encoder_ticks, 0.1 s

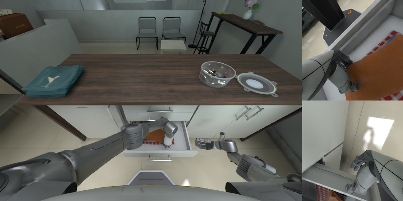R joints 14 36 -52 17 -34 60 -143, 453 -411 469, 38 91 -17, -7 -16 -99, 52, tips 13 17 134, 25 85 135, 6 85 135, -11 85 131. L joints 46 -13 -74 23 -124 61 41, 465 -128 481, 50 -7 -87, 86 -13 50, 47, tips 13 -19 134, 25 -83 135, 7 -83 135, -11 -83 131. Torso joints 683. Base. Head 0 49. Camera 132 -3 1378, 66 0 -75, 0 -100 0
2212,2454,1451,2242,1665,2726,418,52,13,17,134,25,85,135,6,85,135,-11,85,131,2574,1902,1203,2312,638,2744,2513,47,13,-19,134,25,-83,135,7,-83,135,-11,-83,131,683,0,0,2048,2048,2602

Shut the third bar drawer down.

2212,2454,1451,2242,1665,2726,418,52,13,16,134,25,86,136,6,85,136,-11,85,131,2569,1908,1204,2318,639,2740,2528,61,13,-13,134,25,-90,135,7,-89,135,-11,-91,131,683,0,0,2048,2049,2601
